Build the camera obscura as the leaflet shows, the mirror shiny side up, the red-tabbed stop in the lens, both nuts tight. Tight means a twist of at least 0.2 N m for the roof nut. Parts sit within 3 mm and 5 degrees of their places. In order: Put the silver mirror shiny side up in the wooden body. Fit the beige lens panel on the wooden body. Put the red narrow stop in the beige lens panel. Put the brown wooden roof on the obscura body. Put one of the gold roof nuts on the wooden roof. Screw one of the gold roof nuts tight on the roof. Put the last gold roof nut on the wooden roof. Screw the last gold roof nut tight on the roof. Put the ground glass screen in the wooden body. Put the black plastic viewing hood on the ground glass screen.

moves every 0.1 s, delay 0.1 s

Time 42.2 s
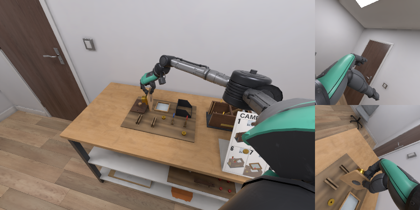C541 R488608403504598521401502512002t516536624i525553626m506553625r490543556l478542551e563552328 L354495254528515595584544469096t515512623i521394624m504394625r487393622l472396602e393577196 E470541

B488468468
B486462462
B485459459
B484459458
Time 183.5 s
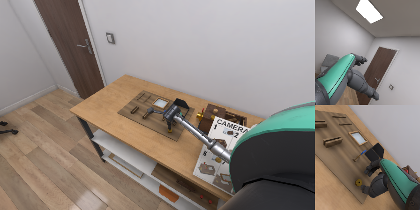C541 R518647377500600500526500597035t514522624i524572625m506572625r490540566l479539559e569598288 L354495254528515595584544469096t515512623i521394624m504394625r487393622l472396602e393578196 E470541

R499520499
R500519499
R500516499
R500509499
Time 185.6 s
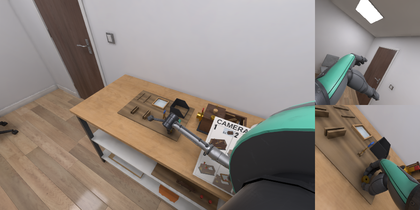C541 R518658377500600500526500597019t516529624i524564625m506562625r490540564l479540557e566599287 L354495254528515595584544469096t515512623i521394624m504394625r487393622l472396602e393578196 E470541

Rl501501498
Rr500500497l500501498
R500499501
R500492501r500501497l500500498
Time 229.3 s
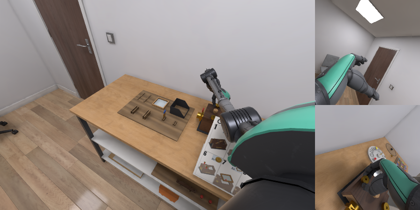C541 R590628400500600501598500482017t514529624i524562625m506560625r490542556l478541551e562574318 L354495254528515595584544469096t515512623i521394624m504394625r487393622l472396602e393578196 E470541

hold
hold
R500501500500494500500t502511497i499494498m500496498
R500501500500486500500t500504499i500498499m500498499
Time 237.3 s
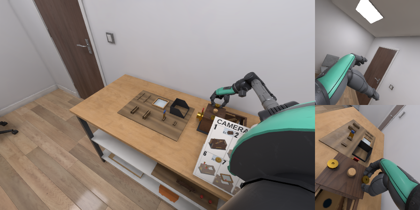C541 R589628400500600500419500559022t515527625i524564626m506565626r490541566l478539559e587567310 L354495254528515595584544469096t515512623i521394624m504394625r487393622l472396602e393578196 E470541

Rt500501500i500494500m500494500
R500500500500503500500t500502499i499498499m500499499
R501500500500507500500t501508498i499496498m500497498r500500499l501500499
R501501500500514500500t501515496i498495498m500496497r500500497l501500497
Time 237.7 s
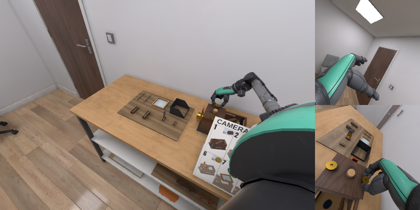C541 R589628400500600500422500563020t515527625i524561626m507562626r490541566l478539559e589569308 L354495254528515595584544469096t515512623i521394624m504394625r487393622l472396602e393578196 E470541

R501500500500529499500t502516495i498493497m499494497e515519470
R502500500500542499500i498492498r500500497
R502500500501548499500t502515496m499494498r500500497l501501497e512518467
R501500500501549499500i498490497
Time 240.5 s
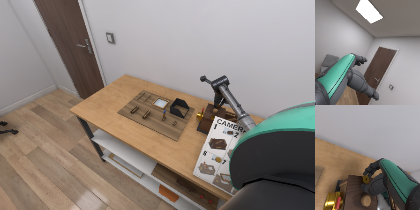C541 R589628400500600499573501569025t515526625i524566626m506565625r490542556l478541551e582585298 L354494254528515595584544469096t515512623i521394624m504394625r487393622l472396602e392578196 E470541

R500498501501447501500t500501500r500499506l500500504
R500497501502465501500t500501500l500500502
R500497501502486501500r500501503l500500502
Rr500500502
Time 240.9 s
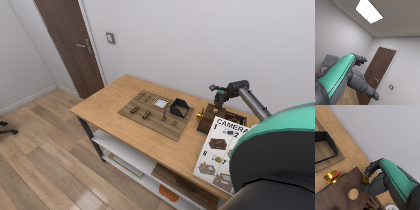C541 R589628400501600499512501599029t515524625i524569625m506568625r490540563l478540556e593581292 L354494254528515595584544469096t515512623i521394624m504394625r487393622l472396602e392578196 E470541

Rr500500502
R500500500l500500502
hold
Rt500506500i500496500m500495500l501499502
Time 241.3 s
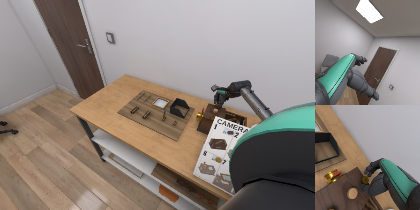C541 R589628400500600500509500600029t515525625i524569625m506568625r490541565l478540558e593580291 L354495254528515595584544469096t515512623i521394624m504394625r487393622l472396602e393578196 E470541

R499500499500501500500
R499501499500502500500t500506500i499496500m500495500
R499500499500503500500t500500499i499496500m500495500
Ri500496500m500495500
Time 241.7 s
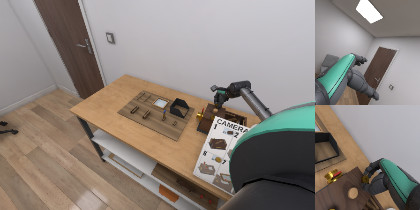C541 R589628400500600500510500599021t515528625i524565625m506564625r490541566l479539560e593581291 L354494254528515595584544469096t515512623i521394624m504394625r487393622l472396602e392578196 E470541

R500500500500502500500t500502499i500501500m500499499
R500501499500505500500t501508499i500498499m500498498l500500499
R500500499500509500500t501514497i499496498m500496497r500500497l500500497
R500500499500519500500t502516496i499494498m500493497l501500497
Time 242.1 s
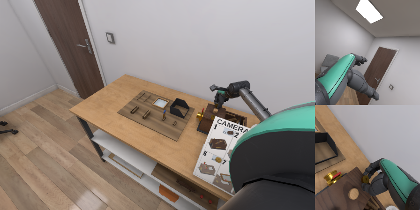C541 R589628400500600500515500599019t515529624i524565625m506562625r490541566l479539560e593581290 L354494254528515595584544469096t515512623i521394624m504394625r487393622l472396602e392578196 E470541

R499500500500535499500t502514496i499494498r500500497
R499500500500547499500i499493498r500500497l501501497
R499500500500551499500e469506525
R499500500499551499500m499493498r500500497
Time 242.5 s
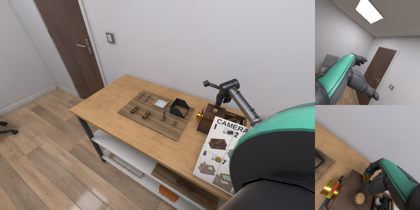C541 R589628400499600500566500575017t514531624i524564625m507562625r490541562l479539556e582586297 L354494254528515595584544469096t515512623i521394624m504394625r487393622l472396602e392578196 E470541

R500501500499551499500r500500497l500500498
R499500500500542499500
R499500499500522499500r499501497l500500498
R500500499
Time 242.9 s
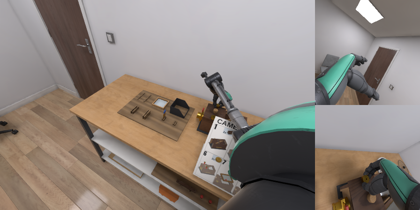C541 R589628400500600501597500523017t514531624i524564625m506562625r491540559l479540553e571583307 L354494254528515595584544469096t515512623i521394624m504394625r487393622l472396602e393578196 E470541

hold
Rt504513496r500501499l500501499
hold
Rt503511497i499495499m500495498
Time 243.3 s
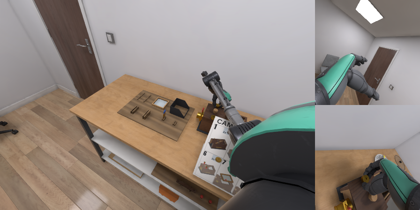C541 R589628400500600500598500517016t514531624i524564625m506562625r490541557l479540552e569583309 L354494254528515595584544469096t515512623i521394624m504394625r487393622l472396602e392578196 E470541

Rt501504499i500498499m500498499
Rt500499500i500501500m500501500r500499500l500499501
Rt500499500i500501500m500501500
Rt500498500i500502500m500502500
Rt500498500i500502500m500502500
Rt500497500i500503500m500503500
Rt500497500i500502500m500504500r500500501l501500501
Rm500504500r500499504
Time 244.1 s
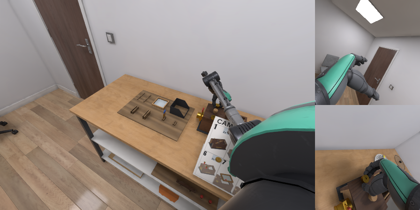C541 R589628399500600500598500517024t514527624i524568625m506566625r490541557l478540552e569583309 L354494254528515595584544469096t515512623i521394624m504394625r487393622l472396602e392578196 E470541

Rt501498500i499500500l501499505
Rr500500506
hold
Rr500501503l500500502
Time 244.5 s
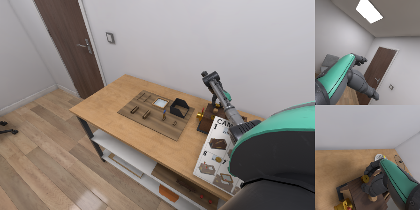C541 R589628399500600500598500517028t514525624i524568625m506569625r490540562l479539556e569583309 L354494254528515595584544469096t515512623i521394624m504394625r487393622l472396602e392578196 E470541

Rr500500502l500500502
Rr500500502
Rt500501501m500497500
Rt500504501i500497501m500495500
R501499501m500495500
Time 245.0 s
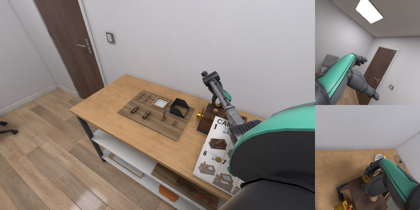C541 R589628399500600500598500517027t515525624i523568625m506568625r490540566l479539559e569583309 L354494254528515595584544469096t515512623i521394624m504394625r487393622l472396602e392578196 E470541

Rt500506500i500496500m500495500
R501499501t500506500i500493500m500495500
R501499501500501500500t500502500m500495500
R501499501500503500500t501506498i500498499m500498499
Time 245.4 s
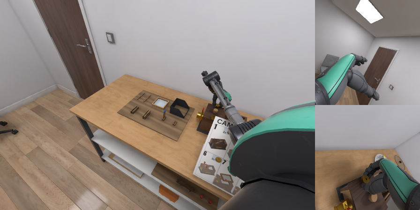C541 R589628400500600500598500517019t514529625i524563626m506562626r490540566l479539559e569582309 L354494254528515595584544469096t515512623i521394624m504394625r487393622l472396602e392578196 E470541

R500500500500507500500t502518494i499494497m500494496r500500498l500501499
R499500500500512500500t504529490i498490496m499490495r500500497l501500497
R499499500500515499500t505531488i498487496m499487494
R500499500500516499500r500500497l501500497
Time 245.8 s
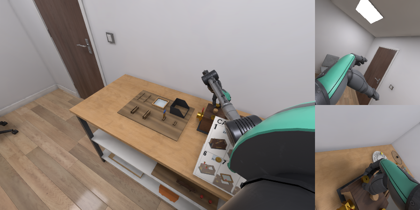C541 R589628400500600500600500504016t512531624i524562625m506561625r490540564l479539557e567581312 L354494254528515595584544469096t515512623i521394624m504394625r487393622l472396602e392578196 E470541

R500499500500516500500i498486495m499486494r500500497
R500499500500515500500l500500498
R500499500500515500500t508529489r500500497l500500498
R500499500500515500500
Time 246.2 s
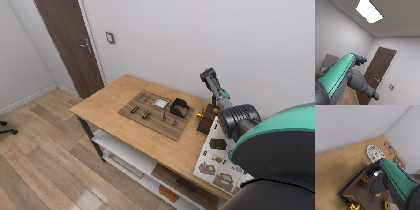C541 R589628400500600500598500481015t511531624i524562625m505561625r490540561l479539555e561574318 L354494254528515595584544469096t515512623i521394624m504394625r487393622l472396602e392578196 E470541

R500499500500510500500t509529488r500501497l500501498
R500499500
hold
Rt511528489i496486495m501488494r499501498l500501499
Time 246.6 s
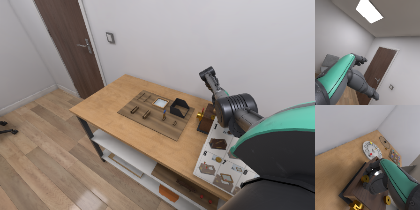C541 R589628400500600500595500469014t511532624i525562625m505560625r491541558l479540552e558568323 L354494254528515595584544469096t515512623i521394624m504394625r487393622l472396602e393578196 E470541

Rt509523492i497488496m501490496r499501499
Rt503509498i499495499m500496499r500501500
Rt499500500i501500500m499500500r501499501l500499501
Rt499499500i500501500m499501500
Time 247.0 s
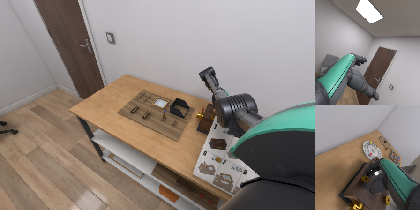C541 R589628400500600500595500469015t511531624i525563626m505561625r490542557l478541552e558568323 L354494254528515595584544469096t515512623i521394624m504394625r487393622l472396602e393578196 E470541

Rt500499500i500502500m500502500
Rt501499499i500503499m500502499
Rt501495499i500505499m500505499r500500501
Rt503494500i499505500m501507500r499499502l500500503
Rt504495500i499503500r499501504
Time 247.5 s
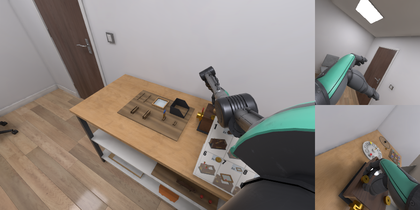C541 R589628400500600500595500469022t510528624i526566625m504564625r491541558l478540553e558568323 L354494254528515595584544469096t515512623i521394624m504394625r487393622l472396602e392578196 E470541

Rt503498501i499501501m501503501r499500504
Rt502500500i499500500m501500500r500499504l500500502
Rt501501500r500499503
Rl501500502
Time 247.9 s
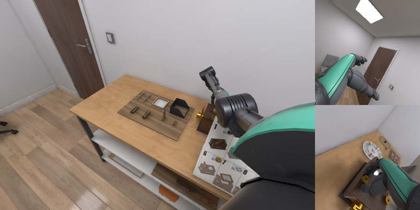C541 R589628400500600500595500469030t514524624i524569625m506569625r490540563l478540556e558568323 L354494254528515595584544469096t515512623i521394624m504394625r487393622l472396602e392578196 E470541

Rr500500502
Rl500500502
Rl500500502
R500500500500495500500
R501500500500488500500r500501501
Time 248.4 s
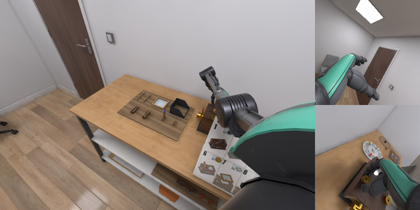C541 R589628400500600500595500470029t515524624i524569625m506569625r490540565l478540559e558568323 L354494254528515595584544469096t515512623i521394624m504394625r487393622l472396602e392578196 E470541

R502500500500476500500l501499500
R502499500500465501500
R501499500500458501500
R501499500500452501500e540520461
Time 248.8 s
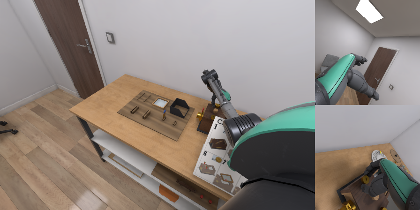C541 R589628400500600500598500520029t515524624i524569625m506569625r490540566l479539559e569583309 L354494254528515595584544469096t515512623i521394624m504394625r487393622l472396602e392578196 E470541

R501499500500456500500
R501499500501475500500
R500499501
hold
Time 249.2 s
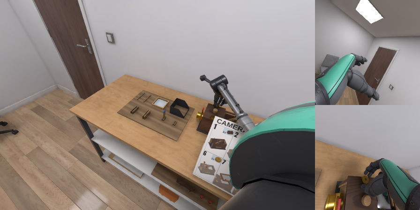C541 R589628400501600500582499557029t515524624i524569625m506569625r490540566l479539559e578585300 L354494254528515595584544469096t515512623i521394624m504394625r487393622l472396602e392578196 E470541

hold
Rt500504500i500497500m500496500
R500500500i500496500m500495500
Rt500504500i500496500m500495500
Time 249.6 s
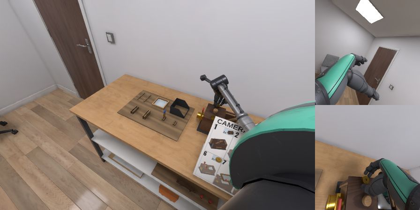C541 R589628400500600500582500557026t515526624i524568625m506567625r490540566l479539559e579585300 L354494254528515595584544469096t515512623i521394624m504394625r487393622l472396602e393578196 E470541

Rt500499500i500496500m500495500
Ri500496500m500495500
Ri500496500m500495500
Ri500496500m500501500
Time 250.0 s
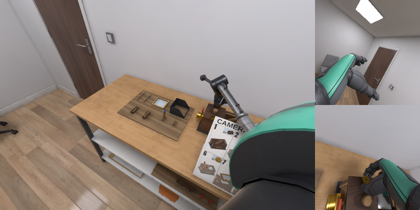C541 R589628400500600500582500557021t515526624i524563625m506562626r490540566l479539559e579585300 L354494254528515595584544469096t515512623i521394624m504394625r487393622l472396602e393578196 E470541

Ri500495500
Rt501504500i500499500m500497499
Rt501514497i499495498m500492497r500500498l500501499
Rt502516496i498494497m500491497r500500497l500500497
Rt501515496i498493497l501500497
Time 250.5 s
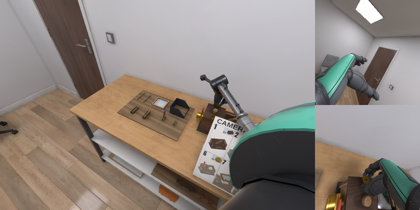C541 R589628400500600500582500557019t515527624i524561626m506561625r490540566l479539559e579585300 L354494254528515595584544469096t515512623i521394624m504394625r487393622l472396602e392578196 E470541

Rt502518495i498491497m499490496r500500497l501500497
R499500500t502519494r500500497
Rr500500497l500500498
R499500499500501500500r500500497l500500498
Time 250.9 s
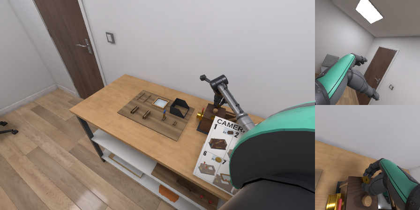C541 R589628400500600500582500557017t515528624i523561625m506561625r490540562l479539555e579585300 L354494254528515595584544469096t515512623i521394624m504394625r487393622l472396602e392578196 E470541

R499500499500504500500m500489496r500500497l500500498
R499500500500511500500t502519494i499489496m500488495l500501498
R499500500500516500500t502522493i498488496m499487494r500501497l500501498
R499500499499518500500t503524491i498488495m499485493
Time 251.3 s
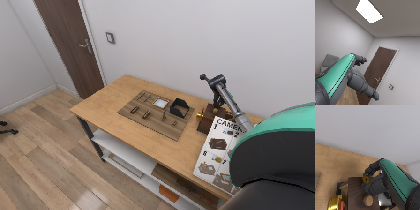C541 R589628400500600501588500548017t514529624i524560625m507561626r490540559l479540553e577585301 L354494254528515595584544469096t515512623i521394624m504394625r487393622l472396602e392578196 E470541

R499500499499518500500t504526490i497488495m499484492l500501499
R499500498500519500500t505525491r499501499
R499500498500519500500i498489496l500501499
R498500498500518500500
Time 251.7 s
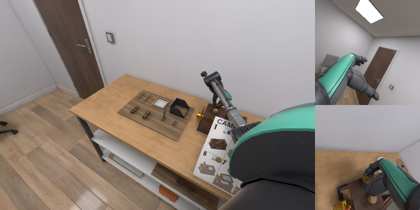C541 R589628400500600500598500519016t512529624i524559625m507562626r490541557l478541551e569582309 L354494254528515595584544469096t515512623i521394624m504394625r487393622l472396602e392578196 E470541

R498500498500518500500t507525491m498483492r500502499
R498500498499519500500
R498500498499519500500
R498500498500519500500t509524492m500483492
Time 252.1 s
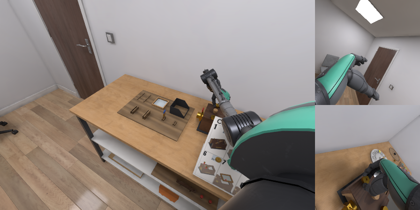C541 R589628400500600500600500495015t511531623i525560625m505561626r490543556l478542551e564579314 L354494254528515595584544469096t515512623i521394624m504394625r487393622l472396602e392578196 E470541

R498500498500516500500
R498500498499509500500
Rt511523491m499482491
hold
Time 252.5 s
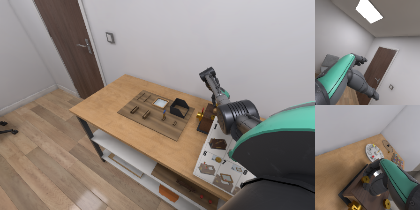C541 R589628400500600500598500478015t510531623i525559625m507562626r490543556l478542551e560572320 L354494254528515595584544469096t515512623i521394624m504394625r487393622l472396602e392578196 E470541

hold
R499499499500500500500t512523491i496488495
hold
hold
hold
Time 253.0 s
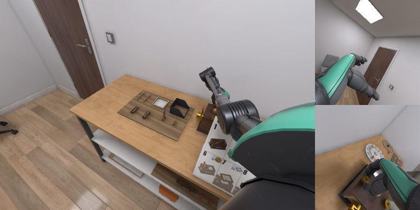C541 R589628400501600500598499479015t512531623i525560625m507562626r490543556l478542551e560572320 L354494254528515595584544469096t515512623i521394624m504394625r487393622l472396602e392578196 E470541

Rt508517495i497491497m499487494
Rt502505499i499497499m500496498
Rt500499500i500501500m500501500
Rt500499500i500501500m500501500
Rt500498500i500502500m500501500
Rt500498500i500502500m500501500
Rt501495500i499505500m500506499r500499502l500499501
